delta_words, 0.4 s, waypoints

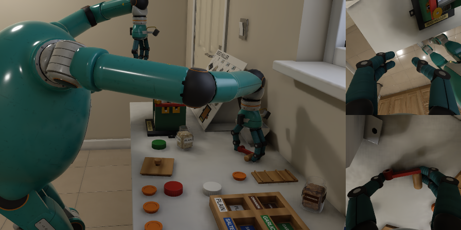R 248 449 987, 0 100 -1, 53 -1 -85, 71, tips 0 -45 145, 12 40 146, -12 45 146. L -134 223 1402, 0 100 0, -32 0 -95, 36, tips 0 27 145, 12 -26 147, -12 -26 146. Base. Camera 1284, 1 32 95, 100 -2 0

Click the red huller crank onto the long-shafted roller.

R left 1 up 28 away 1 ccw 1 close 15t500536491i500469493m500466493 L right 0 close 1t500500500i500500500m500500500
